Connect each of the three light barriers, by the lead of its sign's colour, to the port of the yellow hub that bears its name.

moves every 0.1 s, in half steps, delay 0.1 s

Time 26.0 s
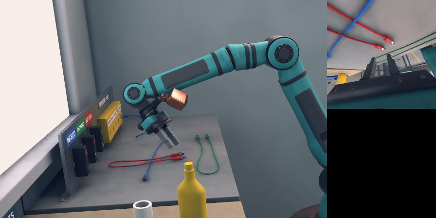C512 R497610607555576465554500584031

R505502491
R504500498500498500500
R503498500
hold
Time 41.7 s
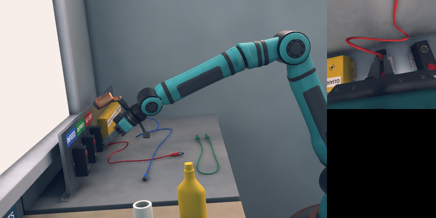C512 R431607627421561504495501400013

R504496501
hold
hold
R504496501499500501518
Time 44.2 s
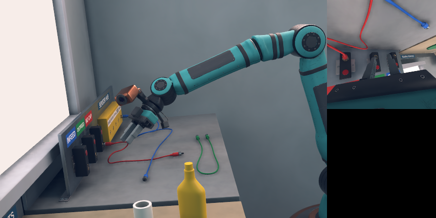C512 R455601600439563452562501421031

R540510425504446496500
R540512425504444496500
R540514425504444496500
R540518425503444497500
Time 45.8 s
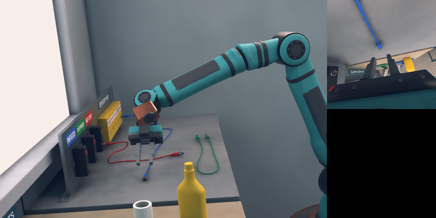C512 R471610569492568428599500489031

hold
R503506497
R503518494497500500500
R503534491497498500500
R503546491
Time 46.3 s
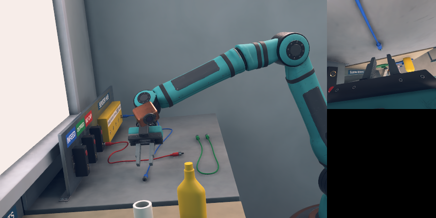C512 R471612568492568427599500489031

R501546496
R503538497
R503526500
R503516500
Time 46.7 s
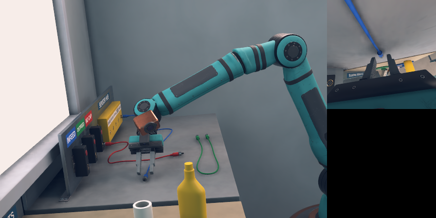C512 R471618567493568427600500490031

hold
hold
R501498501
R501498501500500500469
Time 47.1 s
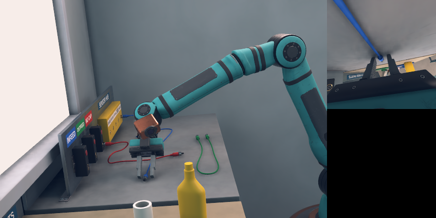C512 R471621567493567427599500490031

hold
hold
hold
hold
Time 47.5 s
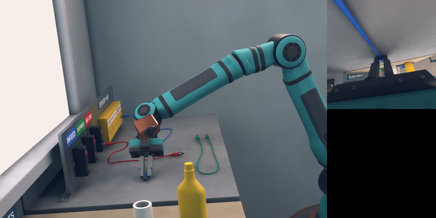C512 R471621567493567427600500490013

hold
R500484500500502500500
R497468500500506500500
R492438500500514500500
R487414502500524500500
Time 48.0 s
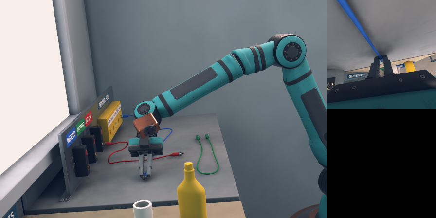C512 R471618567491568427599499488013

R482406502501534501500
R477412501501542501500
R472436501501548501500
R469460501501550501500
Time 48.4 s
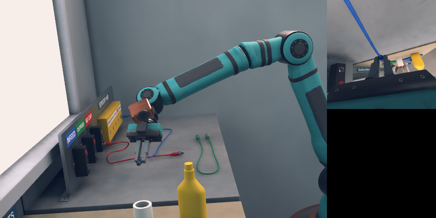C512 R467605567477568431595499469013

R469480501501552501500
R469490501501552501500
R470494502501554501500
R470494502501554501500
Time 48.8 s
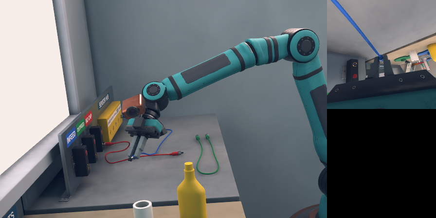C512 R462603567462569438585500447013

R470496502501554501500
R470496502500554500500
R470496502500552500500
R470496502500552500500
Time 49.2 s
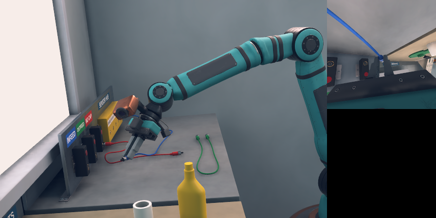C512 R458603567446569452567500425013

R470496502503552500500
R470496502501554499500
R470496502501554499500
R470496502500554500500
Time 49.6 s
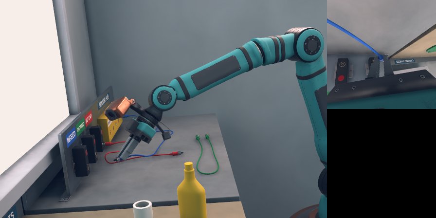C512 R453603567436570469544500410013

R470498502500552500500
R469502501500550500500
R466508501501548501500
R462514500501544501500
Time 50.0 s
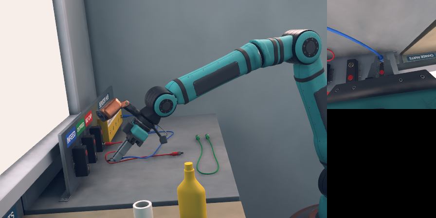C512 R447604567430571489515500401013

R459518497501538501500
R456518497500530500500
R458514498500522500500
R462508500
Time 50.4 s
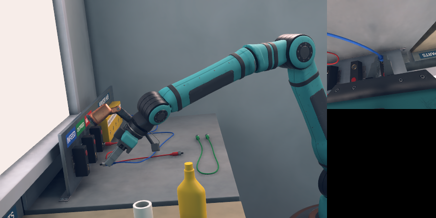C512 R441607567430571501499500400013

R472502501
R482496502
hold
hold
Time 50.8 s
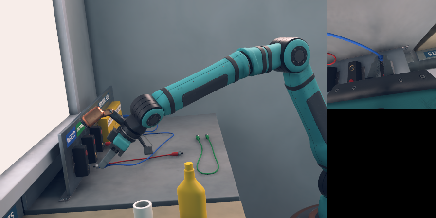C512 R436608567430571504495500400013

hold
R501496501
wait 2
R493496502
R483496503
R477496503
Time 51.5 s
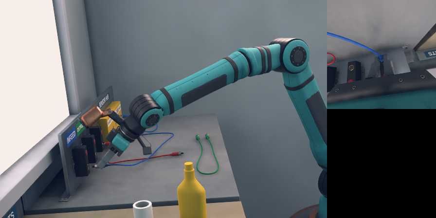C512 R435608567430571504495500400013

R475496504
R476496502
R475496504
R472496504
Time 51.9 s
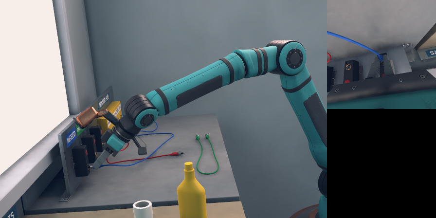C512 R432608567430571504495500400013

R470496505
R475496504
R480496503
hold
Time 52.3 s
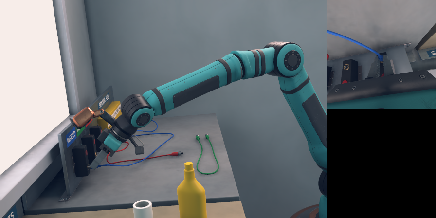C512 R430608567431572504495501400013

hold
R477496503
R476496502
R475496504
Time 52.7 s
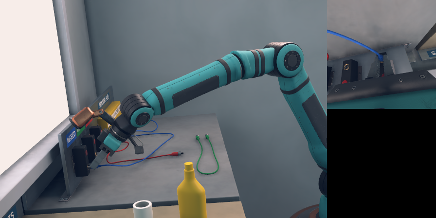C512 R430608567432573504495501400013

hold
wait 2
R489496503
R497496503
R501496501
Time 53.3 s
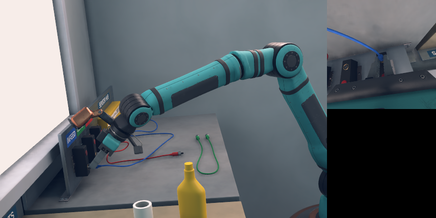C512 R430608567432573504495501400013

R504496501
hold
hold
hold
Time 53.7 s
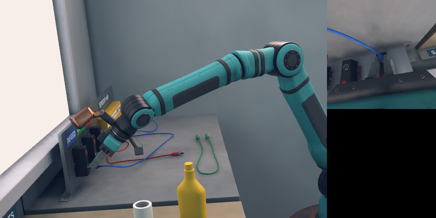C512 R429608567430571504495500400013

R503496503500500503519
hold
hold
hold
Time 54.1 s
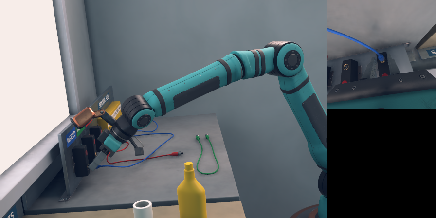C512 R430608567429571504495500400032

hold
hold
R513486501500498500500
R524476501500494500500
R547456500500486500500
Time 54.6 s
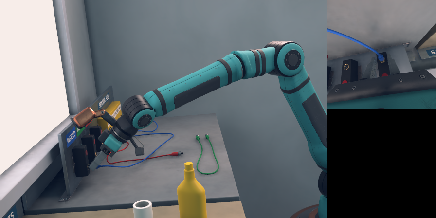C512 R430607567429571503495500400032

R564442502500478500500
R571444509499468499500
R571456518499458499500
R560476527499452499500
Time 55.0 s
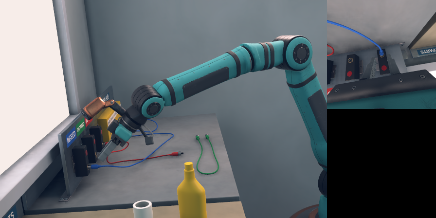C512 R440599568430571493510500400032

R553490531501448499500
R546496535501446499500
R545500537501446499500
R544502538499444499500
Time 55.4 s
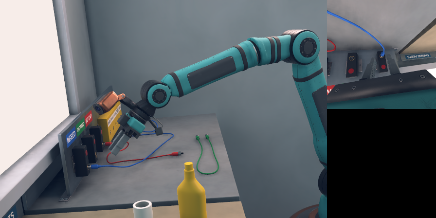C512 R447599572434572477533501406032

R545500537499444499500
R545500537499444499500
R545500537500444500500
R545502537501444499500
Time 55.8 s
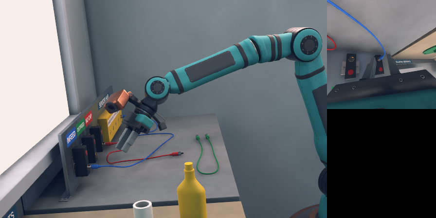C512 R453599578444572459559500419032

R546502538501444499500
R546502538501446499500
R546502538501446499500
R546502538501446499500
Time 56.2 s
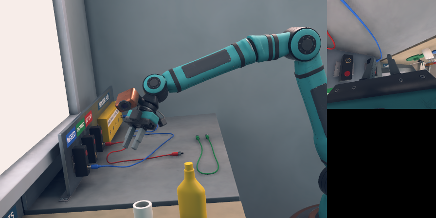C512 R460600584458573446579500439032

R545502540501444499500
R548504540501444499500
R546504541501444499500
R548504540501446499500
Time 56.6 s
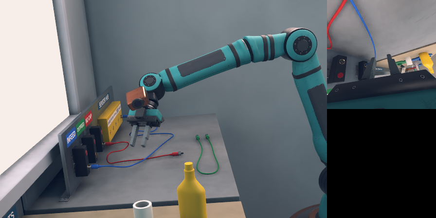C512 R466601589475573437593501464032

R546502541501446499500
R546502541501446499500
R546504541503444497500
R546504541503444497500
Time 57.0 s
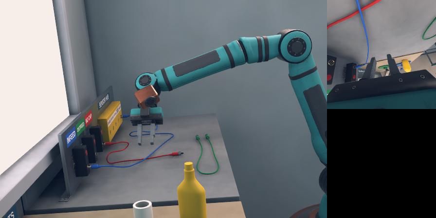C512 R473602596494573432600501492032

R546506541504444498500
R548504542503444500500
R547504544503446500500
R547506544503446500500
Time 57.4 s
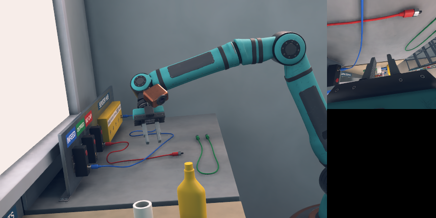C512 R480603602514574435598501521032

R547510544504446498500
R548514542504444498500
R548518542504444498500
R547520544503444500500
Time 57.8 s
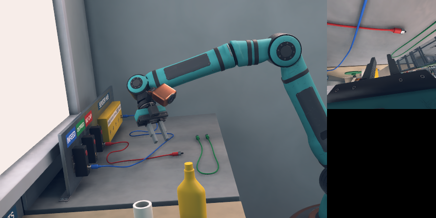C512 R487605609533575443586501551032

R545524543503446500500
R542522540503450500500
R538522536503454500500
R532516530503462500500
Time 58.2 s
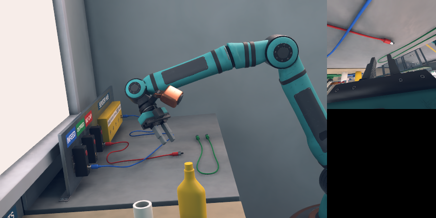C512 R493608615546576453571501570032

R525512523503470500500
R517506516
R512502511501488499500
hold
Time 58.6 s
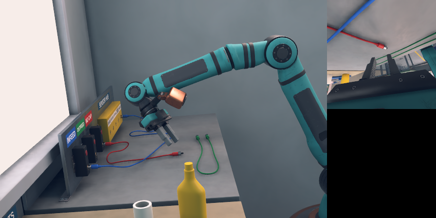C512 R496610618552576462559500581032

hold
hold
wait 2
R504508498500500500510
R508518497
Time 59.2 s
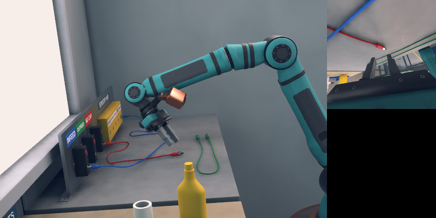C512 R497611618553576462558500582032

R511536494500502500500
R511546494
R508548497
R506540500
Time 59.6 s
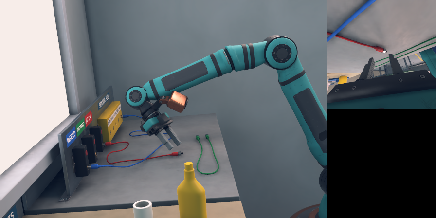C512 R498616618553576462558499581042

R504528501
R504516501
R503508500
hold
